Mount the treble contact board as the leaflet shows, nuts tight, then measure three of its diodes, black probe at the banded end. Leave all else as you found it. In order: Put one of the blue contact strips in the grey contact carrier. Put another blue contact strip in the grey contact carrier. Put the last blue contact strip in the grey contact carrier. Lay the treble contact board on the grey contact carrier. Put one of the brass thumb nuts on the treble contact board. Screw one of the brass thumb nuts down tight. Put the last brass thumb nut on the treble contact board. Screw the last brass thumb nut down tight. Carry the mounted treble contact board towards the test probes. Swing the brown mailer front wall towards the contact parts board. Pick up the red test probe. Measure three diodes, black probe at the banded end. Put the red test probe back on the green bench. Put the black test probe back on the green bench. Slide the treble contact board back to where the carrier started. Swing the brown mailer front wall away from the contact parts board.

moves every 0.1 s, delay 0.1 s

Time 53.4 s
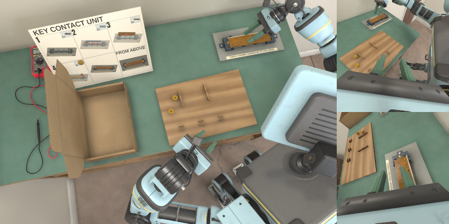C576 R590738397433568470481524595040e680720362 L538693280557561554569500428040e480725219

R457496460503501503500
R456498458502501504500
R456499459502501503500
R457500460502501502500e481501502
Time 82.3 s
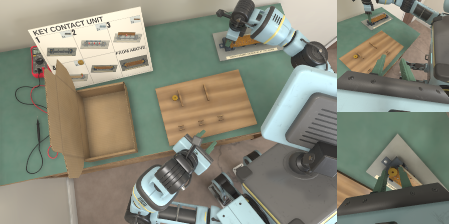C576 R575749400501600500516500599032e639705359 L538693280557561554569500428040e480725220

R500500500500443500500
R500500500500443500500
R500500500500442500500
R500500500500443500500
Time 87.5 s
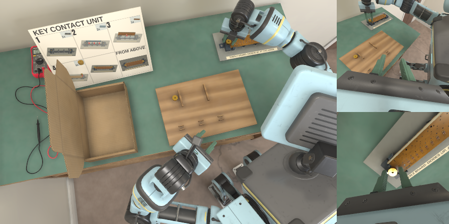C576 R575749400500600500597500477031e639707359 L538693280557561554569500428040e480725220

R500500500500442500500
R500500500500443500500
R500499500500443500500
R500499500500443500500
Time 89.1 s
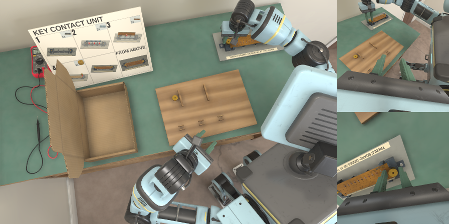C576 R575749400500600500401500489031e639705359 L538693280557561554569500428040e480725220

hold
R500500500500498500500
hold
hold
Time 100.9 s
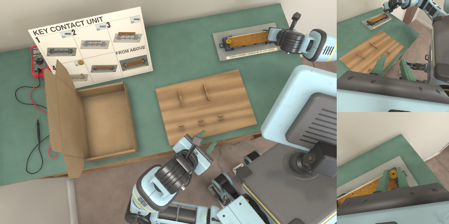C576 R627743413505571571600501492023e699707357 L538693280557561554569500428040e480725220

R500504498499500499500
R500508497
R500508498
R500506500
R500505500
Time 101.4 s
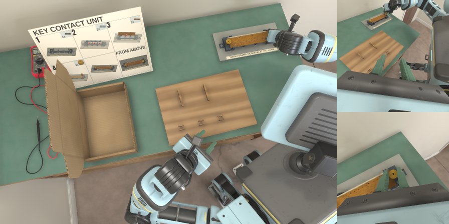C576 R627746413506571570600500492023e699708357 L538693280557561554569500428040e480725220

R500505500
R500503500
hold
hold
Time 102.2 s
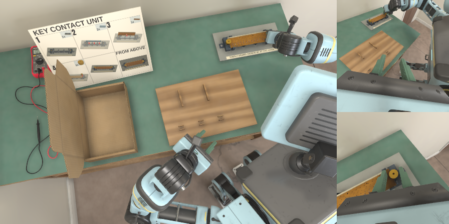C576 R627748413506571570600499492033e698709357 L538693280557561554569500428040e480725220

R500500500498500501500
R500501500493500501500
R501501500489500501500
R500501500486500501500
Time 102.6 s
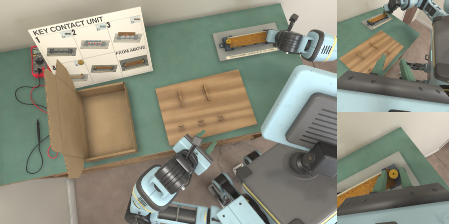C576 R627748413506577563600500492033e698708357 L538693280557561554569500428040e480725220

R500502499484500501500
R500502498484500502500
R500501499484500502500
R500501499483500502500
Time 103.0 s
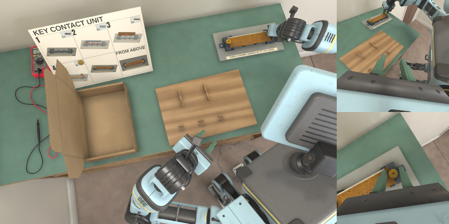C576 R627749412504589545600500492033e696707358 L538693280557561554569500428040e480725220

R499501498483500502500
R500501498483500502500
R500500498483500502500
R500500498484500502500
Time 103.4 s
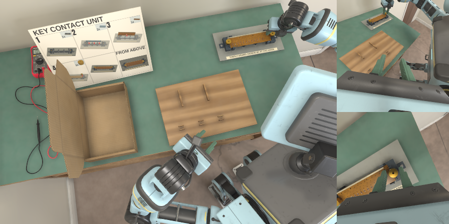C576 R627749411501599517600500492033e690707360 L538693280557561554569500428040e480725220

R499500499486500501500
R500500499489500501500
R500499499493500501500
R500500500497500500500
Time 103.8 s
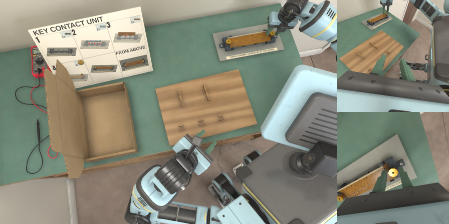C576 R627749411500600500600500492033e685706362 L538693280557561554569500428040e480725220

hold
hold
hold
R501499500500520500466
R501499500500541500500e501496500
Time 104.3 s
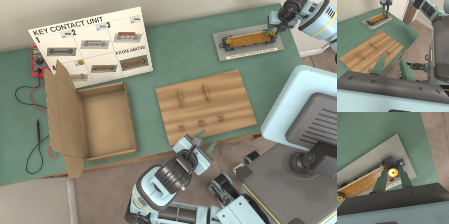C576 R626749411500600499599500488033e684706362 L538693280557561554569500428040e480725220

R501499500500548500500
R500499500500548500500
R500499500500548499500
R500499500500548499500
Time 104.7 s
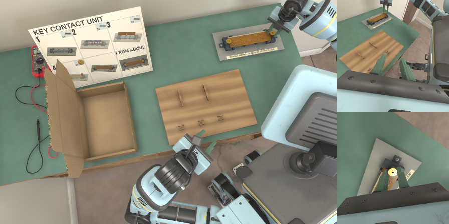C576 R627749411500600499566499425023e684706362 L538693280557561554569500428040e480725220

R500499500500548500500
R500499500500548500500
R500499499500548500500
R500499499500541500510
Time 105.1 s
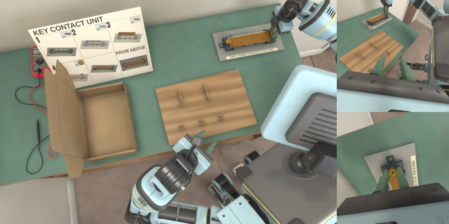C576 R627749411500600499508499400023e684706362 L538693280557561554569500428040e480725220

R500499499500504500509e499497501
R500500500500464500500e500496500
R501501500500446500500
R501501500500443500500
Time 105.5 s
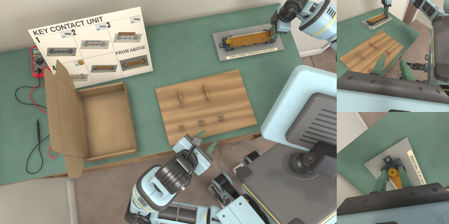C576 R627748411500600500501500400032e684706362 L538693280557561554569500428040e480725220

R500500500500442500500
R500500500500442500500
R500500500500443500500
R500500500500443500500
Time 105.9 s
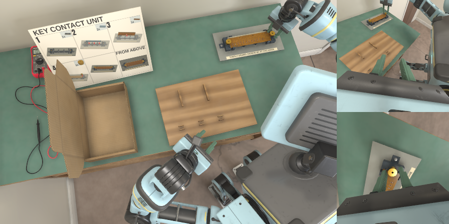C576 R627749411500600499577499437032e685706362 L538693280557561554569500428040e480725220

R500500500500443500500
R500500500500443500500e500498500
R500500500500443500500
R500499500500443501500
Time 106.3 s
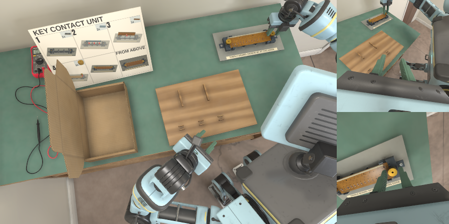C576 R627749411501600499596500529032e684706362 L538693280557561554569500428040e480725220

R500500500500443501500
R500500500500443500500
R500500500500443500500e500497500
R500500500500443500500
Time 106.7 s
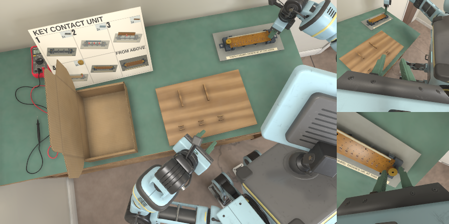C576 R627749411500600499539500592032e685706362 L538693280557561554569500428040e480725220

R500500500500443500500
R500501500500443500500
R500500500500443500500
R500500500500443500500
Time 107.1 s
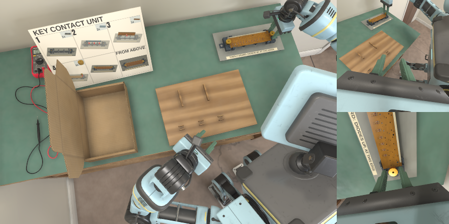C576 R627749411500600500465500594032e685706362 L538693280557561554569500428040e480725220

R500500500500443500500
R500500500500443500500e499497501
R500500500499442500500
R500500500499447500500
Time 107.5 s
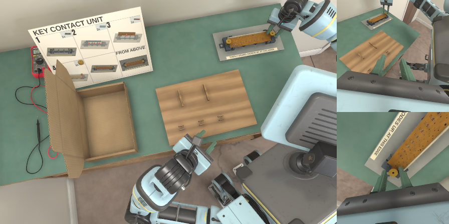C576 R627749411500600500403500523032e685705362 L538693280557561554569500428040e480725220

R500500500500468500500
R500500500500489500500
hold
hold
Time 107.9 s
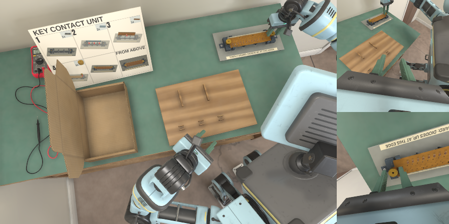C576 R627749411501600499402500483032e685705362 L538693280557561554569500428040e480725220

R500500500500525500468
R500500500500549500500
R500500500500557500500
R500500500500558500500e502497499
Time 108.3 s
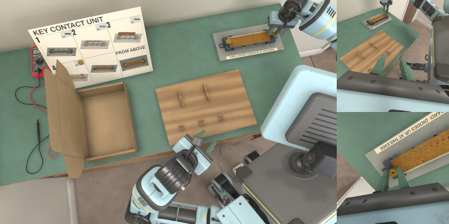C576 R627749411500600499402500518022e684706362 L538693280557561554569500428040e480725220

R500500500500558500500
R501500500500557499500
R501500500500557499500
R501500500500558500500
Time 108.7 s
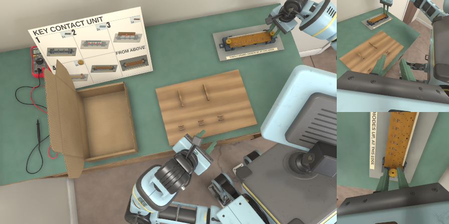C576 R627749411500600499451501587022e684705362 L538693280557561554569500428040e480725220

R501500500500558500500
R501500500500557499500
R501500499500557499500
R501500499500558500500e501498500
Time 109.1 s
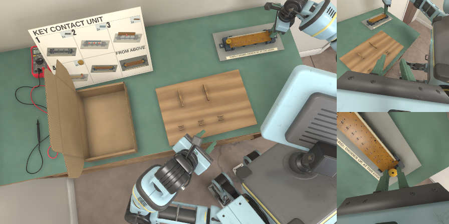C576 R627749411500600500545500589022e685706362 L538693280557561554569500428040e480725220

R501500499500558500500
R501500499499558499500
R501500499499557499500
R500500499500557500500
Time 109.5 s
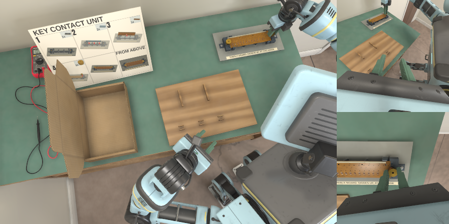C576 R627749411500600500598500522022e684706362 L538693280557561554569500428040e480725220

R500500499500557500500
R500500499499557500500e500497500
R500500499499557500500
R500500499500558500500
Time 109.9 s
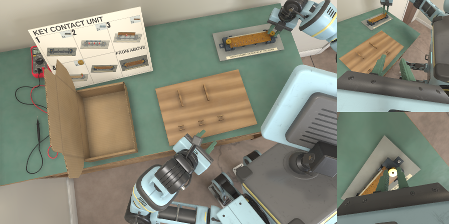C576 R627749411500600500586500449022e685706361 L538693280557561554569500428040e480725220

R500500499500557500500
R500500499499557500500
R500500499499557500500
R500500499499549500510
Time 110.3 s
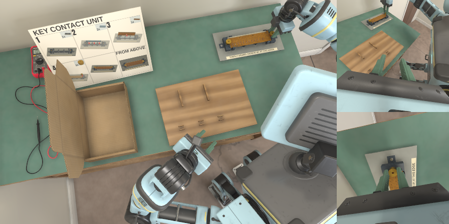C576 R627749411500600500516500401022e685706362 L538693280557561554569500428040e480725220

R499500499499509500500
R500500500500466500500
R500500500500446500500e500496500
R500500500500443500500
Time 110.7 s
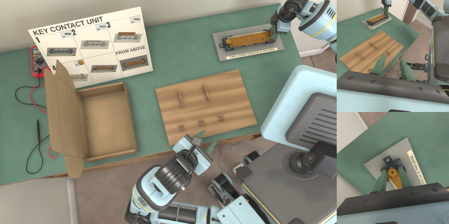C576 R627749411500600500501500400032e685707362 L538693280557561554569500428040e480725220

R500500501500443500500
R500501500500443500500
R500500500500443500500
R500499500500443500500
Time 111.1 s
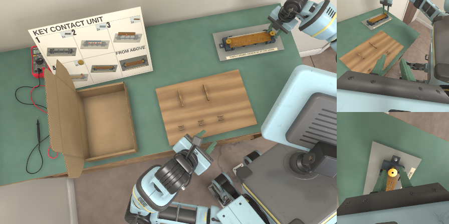C576 R627749411500600499577499436032e684706362 L538693280557561554569500428040e480725219

R500499500500443501500
R500500500500443501500
R500500500500443500500e500497500
R500500500500442500500
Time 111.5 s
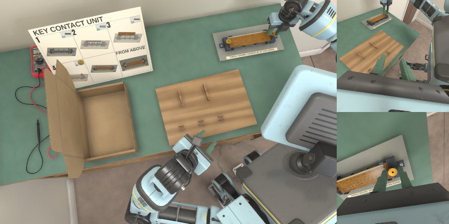C576 R627749411500600499598500518032e685706362 L538693280557561554569500428040e480725219

R500500500500443500500
R500501500500443500500
R500500500500443500500
R500500500500443500500
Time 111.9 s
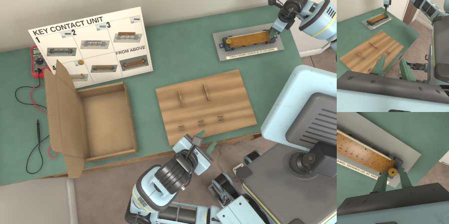C576 R627749411500600499549500587032e684706362 L538693280557561554569500428040e480725219

R500500500500443501500
R500500500500443501500e501498500
R500500500500443500500
R500500500500443500500
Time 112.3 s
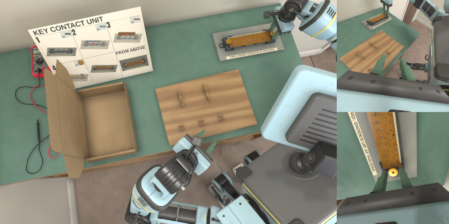C576 R627749411500600500455500589032e685706361 L538693280557561554569500428040e480725219

R500500500500443500500
R500500500500443500500
R500500500500443500500
R500500500500447500500e500498500
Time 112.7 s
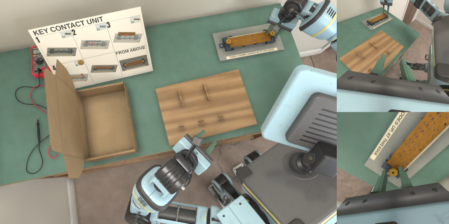C576 R627749411500600500406500534032e685706361 L538693280557561554569500428040e480725219

R500500500500467500500
R500500500500488500500
hold
hold
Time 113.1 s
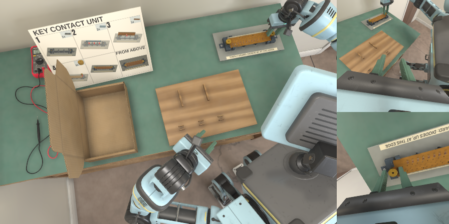C576 R627749411500600500402500483032e685705361 L538693280557561554569500428040e480725219

R500500500500525500468
R500500500500549500500
R500500500500556500500
R500500500500557500500e499498501
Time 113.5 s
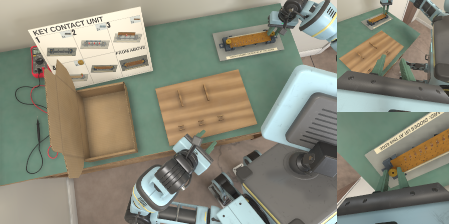C576 R627749411500600500404500530022e685706362 L538693280557561554569500428040e480725219

R501500500500557500500
R501500500500558500500
R501500500500558500500
R501500500500557500500
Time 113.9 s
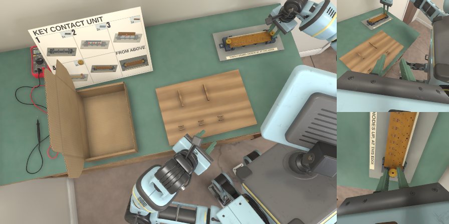C576 R627749411500600500461500592022e685706362 L538693280557561554569500428040e480725220

R501500500499557500500e500498500
R501500500500557500500
R501500499500557499500
R501500499499558499500
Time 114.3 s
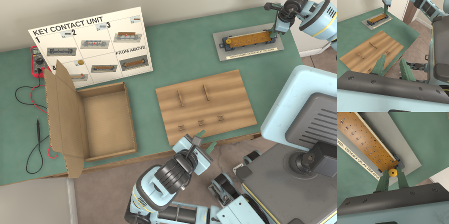C576 R627749411500600500535500594022e685705361 L538693280557561554569500428040e480725220

R501500499499557500500
R501500499500558500500
R501500499499557500500
R501500499499557500500e500497500
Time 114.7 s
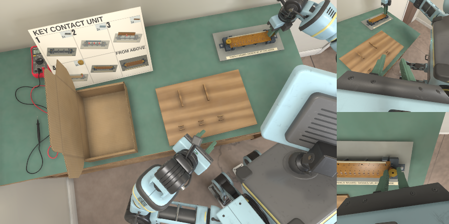C576 R627749411500600500594500533022e685706362 L538693280557561554569500428040e480725220

R500500499500557500500
R500500499500557500500
R500500499499557500500
R500500499499557500500
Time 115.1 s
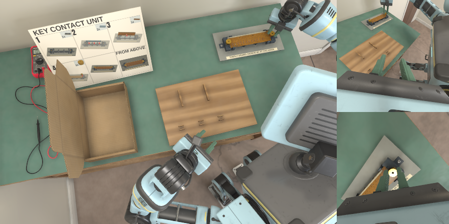C576 R627749411500600500586500449022e685706361 L538693280557561554569500428040e480725220

R500500499499557500500
R500500499499557500500
R500500499499557500500e500498500
R500500499499549500510
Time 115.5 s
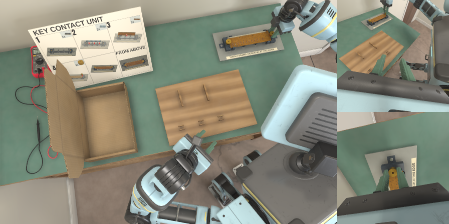C576 R627749411500600500515500401022e685707361 L538693280557561554569500428040e480725220

R500500499499509500500
R500500500500465500500
R499500501500446500500
R500500500500444500500
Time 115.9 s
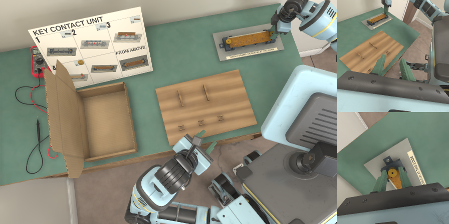C576 R627749411500600500501500400032e685706361 L538693280557561554569500428040e480725219

R500500500500443500500
R500500500500443500500
R500500500500443500500e500497500
R500500500500443500500
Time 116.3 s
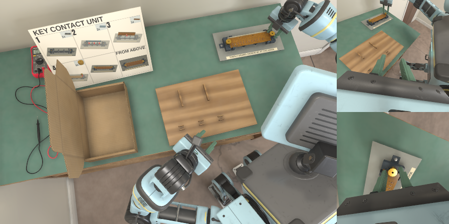C576 R627749411500600499583499445032e684706362 L538693280557561554569500428040e480725219

R500500500500443500500
R500500500500442500500
R500500500500442501500
R500500500500443501500
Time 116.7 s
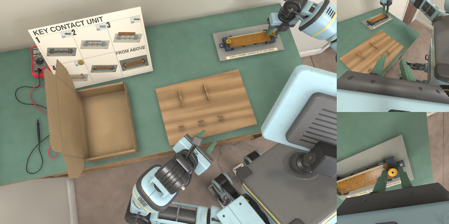C576 R627749411501600499598500518032e684706362 L538693280557561554569500428040e480725219

R500500500500443500500
R500500500500443500500e500496500
R500500500500443500500
R500499500500442500500
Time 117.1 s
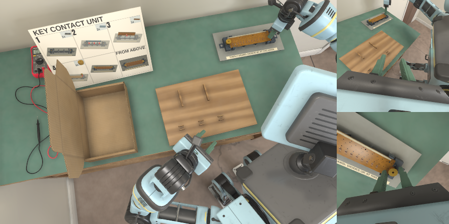C576 R627749411500600499550500587032e684706362 L538693280557561554569500428040e480725219

R500500500500442500500
R500500500500443501500
R500500500500444501500
R500500500500443500500
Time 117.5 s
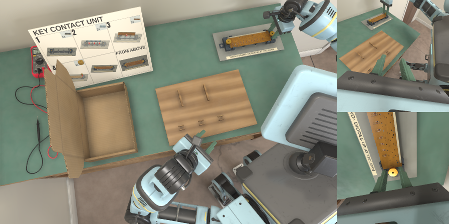C576 R627749411500600500465500594032e685706361 L538693280557561554569500428040e480725219

R500501500500442500500
R500500500500443500500
R500500500500443500500e500496500
R500500500500447500500
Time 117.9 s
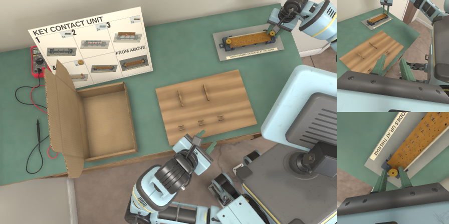C576 R627749411500600499403500523032e685705361 L538693280557561554569500428040e480725219

R500500500500467500500
R501500500500489500500
hold
R500500500
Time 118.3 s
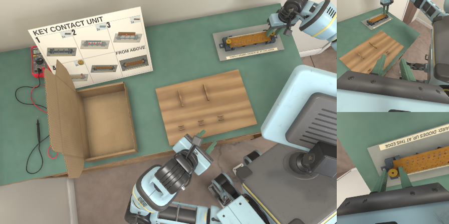C576 R627749411500600500401500483032e685705361 L538693280557561554569500428040e480725220

R499500500500504500468
R500500500500524500500
R500500500500546500500
R500500500500555499500
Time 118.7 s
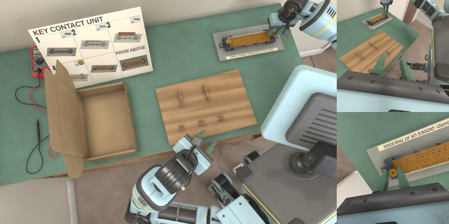C576 R627749411500600500400500508024e685705361 L538693280557561554569500428040e480725220

R500500500500557500500
R500500500500557500500
R501500500500557500500e501497500
R501500500500558500500
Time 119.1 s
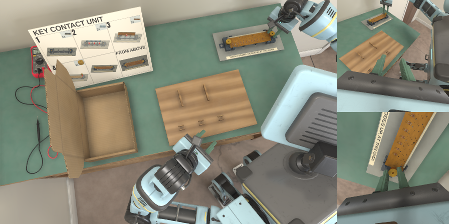C576 R627749411500600500442500582023e685705361 L538693280557561554569500428040e480725220

R501500500500557500500
R501500500500557500500
R501500500499557500500
R501500499499557500500
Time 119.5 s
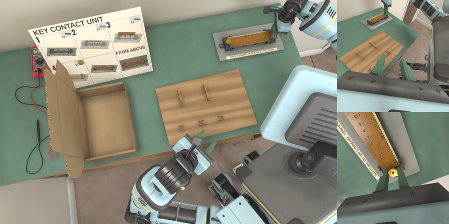C576 R627749411500600500514500599023e685706362 L538693280557561554569500428040e480725220

R501500499499557499500
R501500499499558499500e499497500
R501500499500558500500
R501500499500557500500
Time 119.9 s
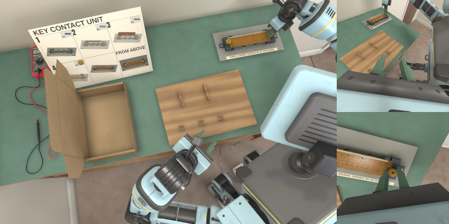C576 R627749411500600500585500553023e685706362 L538693280557561554569500428040e480725220

R501500499499557500500
R500500499499557500500
R500500499499558500500
R500500499500557500500
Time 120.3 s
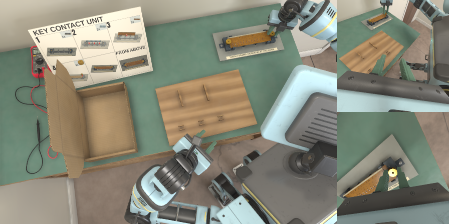C576 R627749411500600500595500469023e685706362 L538693280557561554569500428040e480725220

R500500499500557500500e499498501
R500500499499558500500
R500500499499558500500
R500500499500557500500
